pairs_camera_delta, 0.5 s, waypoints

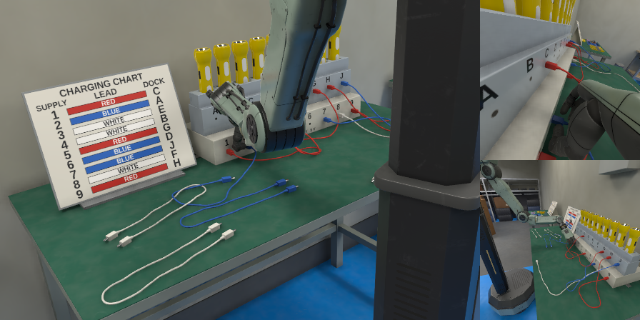R 28 -37 1499, -14 72 68, 85 -26 46, 13, tips 22 33 128, 23 79 130, 8 53 89, -14 48 79. Base. Camera 599, -7 -91 -40

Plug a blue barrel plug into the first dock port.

position x=-15 y=-40 z=-96 rotation rx=+1.6 ry=+15.7 rz=+7.0 grip=+5 thumb thumb_x=+0 thumb_y=-4 thumb_z=+0 index index_x=-1 index_y=+4 index_z=+0 middle middle_x=+0 middle_y=+0 middle_z=-1 ring ring_x=+0 ring_y=+0 ring_z=+0 | base forward=+0 left=+0 turn_left=+0.0
